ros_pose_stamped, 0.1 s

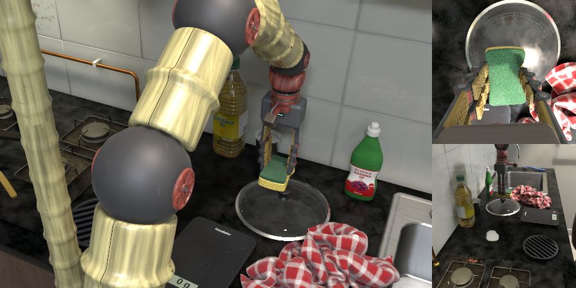R 454 496 139, 1 0 -100, 77 -64 1, 47. Camera 52 -379 856, 22 79 -57, 97 -26 2
pose: {position: {x: 0.4541, y: 0.4961, z: 0.1392}, orientation: {x: 0.906, y: 0.423, z: 0.002, w: 0.002}}
gripper: {position: 0.0469}

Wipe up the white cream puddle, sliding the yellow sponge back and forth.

pose: {position: {x: 0.4113, y: 0.5348, z: 0.1312}, orientation: {x: 0.899, y: 0.438, z: -0.001, w: -0.001}}
gripper: {position: 0.0452}
